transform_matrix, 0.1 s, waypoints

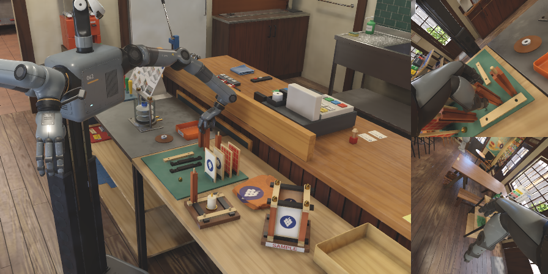R 417 -502 555, 0 -1 -100, 64 -77 0, 96, tips 17 -13 122, 29 106 123, 6 107 125, -18 107 121. L 247 640 141, -1 0 -100, 54 84 -1, 35, tips 17 -21 123, 26 -72 125, 6 -72 124, -13 -41 66. Base. Camera 1273 -1203 1149, -44 78 -45, 87 50 2
right matrix: 0.771 0.637 -0.001 0.417 0.637 -0.771 -0.005 -0.502 -0.004 0.004 -1.000 0.555; gripper: 0.096; thumb: 0.017 -0.013 0.122; index: 0.029 0.106 0.123; middle: 0.006 0.107 0.125; ring: -0.018 0.107 0.121
left matrix: -0.843 0.538 -0.008 0.247 0.538 0.843 -0.003 0.640 0.005 -0.006 -1.000 0.141; gripper: 0.035; thumb: 0.017 -0.021 0.123; index: 0.026 -0.072 0.125; middle: 0.006 -0.072 0.124; ring: -0.013 -0.041 0.066
base: 0.000 0.000 0.000

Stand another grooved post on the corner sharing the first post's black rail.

right matrix: 0.770 0.638 -0.002 0.416 0.638 -0.770 -0.008 -0.503 -0.006 0.005 -1.000 0.554
left matrix: -0.835 0.551 -0.005 0.247 0.551 0.835 0.003 0.640 0.006 0.000 -1.000 0.142; ring: -0.013 -0.041 0.067
